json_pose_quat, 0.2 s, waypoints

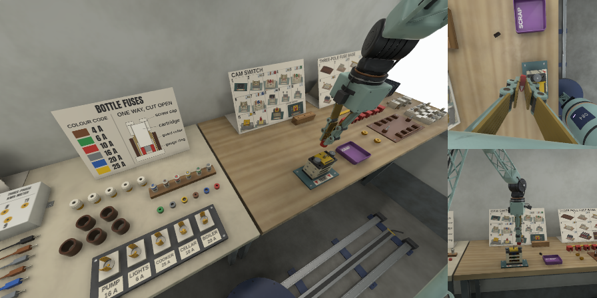R 658 14 157, 1 0 -100, -84 -55 -1, 13. Base. Camera 55 238 602, 65 24 -72, 35 -94 0
{"arm": {"position": [0.658, 0.014, 0.157], "rotation": [0.001, -0.880, 0.476, -0.003], "gripper": 0.013}, "base": [0.000, 0.000, 0.000]}

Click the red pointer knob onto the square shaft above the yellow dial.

{"arm": {"position": [0.644, 0.012, 0.166], "rotation": [0.004, -0.789, 0.614, 0.000], "gripper": 0.008}}
